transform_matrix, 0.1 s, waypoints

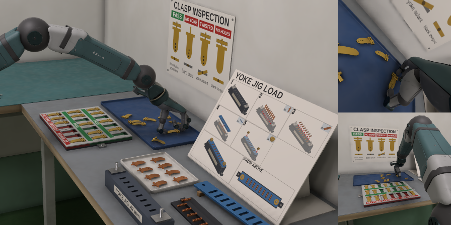R 204 -714 1, -11 -4 -99, 34 -94 0, 30, tips 16 16 107, 16 78 107, 6 44 74. Base. Camera -1359 -509 672, 93 -11 -35, -10 -99 6
matrix: 0.935 0.338 -0.112 0.204 0.335 -0.941 -0.041 -0.714 -0.119 0.001 -0.993 0.001; gripper: 0.030; thumb: 0.016 0.016 0.107; index: 0.016 0.078 0.107; middle: 0.006 0.044 0.074
base: 0.000 0.000 0.000

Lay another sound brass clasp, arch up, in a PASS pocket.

matrix: 0.934 0.339 -0.110 0.205 0.337 -0.941 -0.042 -0.714 -0.118 0.002 -0.993 0.002; gripper: 0.020; thumb: 0.017 0.022 0.106; index: 0.017 0.071 0.107
base: 0.000 0.000 0.001
